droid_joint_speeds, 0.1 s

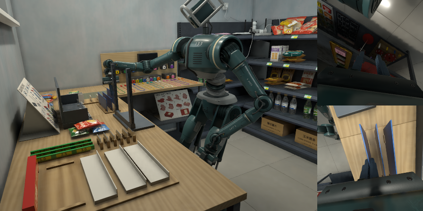R joints 53 47 -37 68 -112 100 -84, 531 -396 908, 0 18 -98, 100 2 0, 2. L joints -23 35 -36 90 -9 -27 73, 235 244 552, 45 -12 -89, -22 95 -24, 34. Torso joints 411. Base. Camera 897 1170 1274, -40 -87 -28, -90 43 -4

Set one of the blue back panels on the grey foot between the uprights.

[0.21, 0.05, 0.01, 0.08, 0.07, 0.25, 0.09, 1.00, 0.00, 0.00, 0.00, 0.00, 0.00, 0.00, 0.00, 0.69, 0.000, 0.000, 0.000, 0.00]
